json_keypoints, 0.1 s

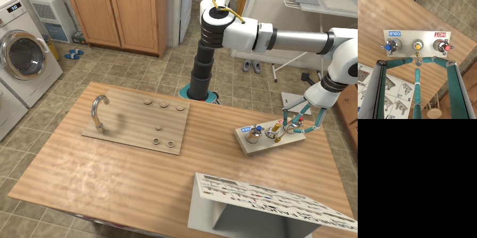R 663 -396 162, 1 2 -100, 88 47 2, 32, tips 0 -22 200, 19 11 199, -19 11 199. Base. Camera 571 -982 698, -36 47 -81, 75 66 5
{"arm": {"points": [662.2, -398.0, 281.8, 640.5, -407.8, 161.3, 686.2, -383.5, 162.3], "thumb": [0.0, -22.3, 199.7], "index": [19.5, 11.2, 199.2], "middle": [-19.0, 11.2, 199.2]}, "base": [0.0, 0.0, 0.000]}

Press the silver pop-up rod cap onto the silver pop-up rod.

{"arm": {"points": [666.9, -392.4, 289.4, 643.8, -404.7, 169.4, 689.8, -380.3, 169.4], "thumb": [0.0, -22.2, 199.7], "index": [19.7, 11.6, 199.2], "middle": [-19.1, 11.5, 199.2]}, "base": [0.1, -0.1, 0.000]}
